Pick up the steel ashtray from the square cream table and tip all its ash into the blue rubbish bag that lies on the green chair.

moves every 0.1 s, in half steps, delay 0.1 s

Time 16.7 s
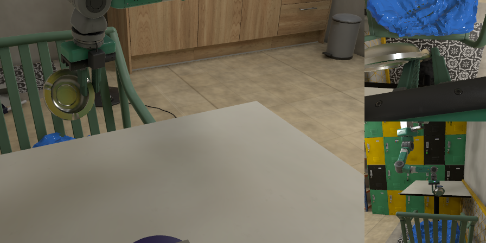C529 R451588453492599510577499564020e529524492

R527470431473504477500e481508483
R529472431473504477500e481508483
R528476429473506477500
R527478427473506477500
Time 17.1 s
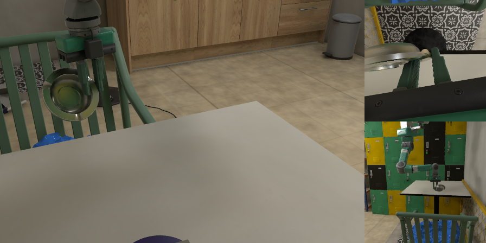C529 R457581437510599489579499561020e526526489

R529482426473506477500
R529486426473504477500
R531492425472504478500
R531494425472506478500e499524470
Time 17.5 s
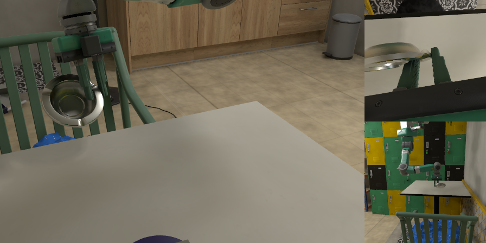C529 R463579421524592470581498559020e524531482

R531498425472506478500e503524470
R531502425473506480500e508528465
R532508424471504481500e513532463
R534514424471504481500
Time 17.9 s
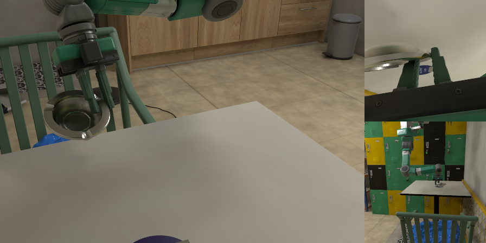C529 R469579408534582454583498556020e525537475

R534522424471506481500
R534530424473506482500
R532542429474506484500
R528552438477504484500
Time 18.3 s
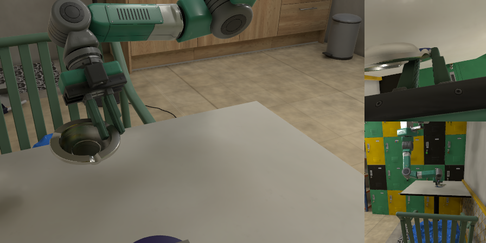C529 R476587390542564436584498553020e529544465

R520556455484502490500
R510552475491502495500
R503540492
R500528500e497500499
